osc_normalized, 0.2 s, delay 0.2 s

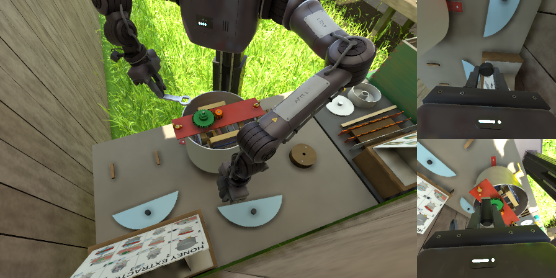R 400 -92 430, -4 33 -94, -99 -12 0, 23. L 606 217 264, 16 -20 -97, 77 63 0, 31. Base. Camera 818 258 945, -49 -21 -85, -37 93 -1

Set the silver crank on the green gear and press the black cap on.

[0.015, 0.138, -0.165, 0.000, -0.008, 0.291, 0.98, 0.000, 0.003, -0.001, 0.000, 0.000, 0.000, 1.00, 0.000, 0.000, 0.000]
